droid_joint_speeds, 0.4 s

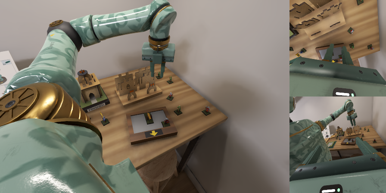R joints 34 44 -6 126 -73 86 -62, 352 -135 1144, -18 98 -7, 98 17 -12, 110. L joints 111 77 -89 112 -130 122 39, 438 406 1032, 8 6 -100, 71 -70 1, 26. Torso joints 289. Base. Head 55 43. Camera 134 68 1329, 42 59 -68, 81 -58 0

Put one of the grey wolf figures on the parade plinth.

[0.00, 0.00, 0.00, 0.00, 0.00, 0.00, 0.00, 0.00, -0.06, 0.14, -0.01, -0.76, 0.03, -0.45, -1.43, 0.76, 0.000, 0.000, 0.000, 0.000, 0.00, 0.00]
